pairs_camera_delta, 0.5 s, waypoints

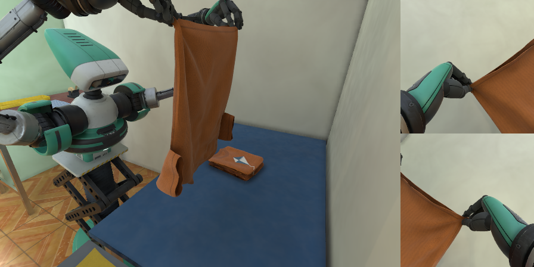R -59 -219 385, 80 57 18, 60 -71 -37, 0, tips 16 42 125, 22 55 127, 3 45 125, -12 47 122, -27 49 109. L 101 -332 638, 46 82 -35, -35 53 77, 0, tips 15 -43 124, 22 -50 125, 5 -50 126, -12 -47 122, -28 -49 109. Base. Camera 585, 1 -91 -41

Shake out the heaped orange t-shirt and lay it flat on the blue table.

R: position x=-40 y=+74 z=+58 rotation rx=+1.1 ry=-5.3 rz=+11.8 thumb thumb_x=+7 thumb_y=+46 thumb_z=-30 index index_x=-4 index_y=-29 index_z=-15 middle middle_x=+2 middle_y=-12 middle_z=-8 ring ring_x=+0 ring_y=+1 ring_z=+0 little little_x=+0 little_y=+0 little_z=+0 | L: position x=-40 y=+75 z=+58 rotation rx=+10.6 ry=-3.4 rz=+6.8 thumb thumb_x=+7 thumb_y=-45 thumb_z=-30 index index_x=-4 index_y=+27 index_z=-15 middle middle_x=+0 middle_y=+15 middle_z=-9 ring ring_x=+0 ring_y=-1 ring_z=+0 | base forward=+0 left=+0 turn_left=+0.0
